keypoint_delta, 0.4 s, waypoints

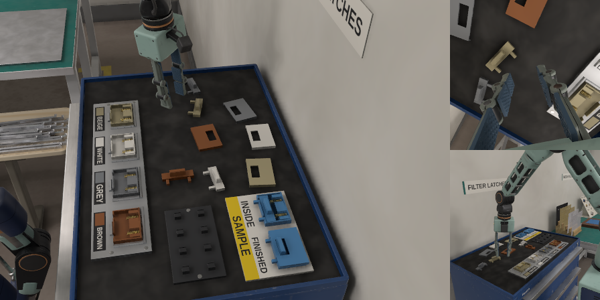R -104 656 918, 10 99 6, -53 11 -84, 42. Camera 716, 2 67 74, 100 -2 0

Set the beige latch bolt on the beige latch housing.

R560502524455508497503497478
